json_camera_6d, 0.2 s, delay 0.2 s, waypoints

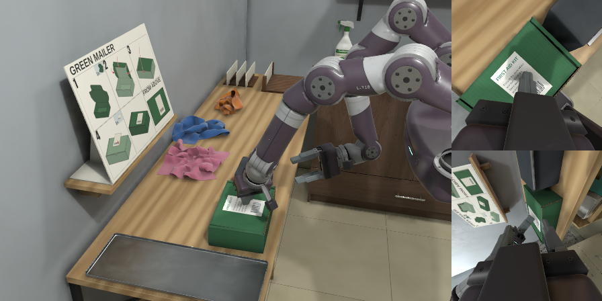R 218 59 1355, -96 29 2, 27 87 42, 60. L 58 142 1303, -17 53 83, 94 -15 29, 0. Base. Camera 841, 0 -87 -49
{"right": {"position": [0.218, 0.059, 1.355], "rotation": [-0.109, -0.403, 0.909, 0.274, 0.867, 0.417], "gripper": 0.060}, "left": {"position": [0.058, 0.142, 1.303], "rotation": [-0.283, -0.834, 0.474, 0.944, -0.155, 0.291], "gripper": 0.000}, "base": [0.000, 0.000, 0.000]}

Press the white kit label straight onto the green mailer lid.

{"right": {"position": [0.220, 0.055, 1.359], "rotation": [-0.104, -0.401, 0.910, 0.264, 0.871, 0.414], "gripper": 0.060}, "left": {"position": [0.069, 0.136, 1.297], "rotation": [-0.285, -0.832, 0.477, 0.944, -0.158, 0.289], "gripper": 0.000}, "base": [0.000, 0.000, 0.001]}
